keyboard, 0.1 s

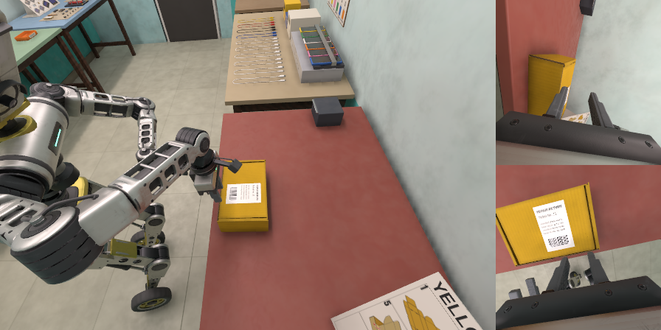R -125 570 376, 11 99 0, -1 1 -100, 35. L -178 606 526, 99 13 -2, 13 -99 0, 40. Base. Camera 731, -5 77 64, 100 7 0

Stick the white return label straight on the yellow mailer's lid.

R> a7 r6 s17
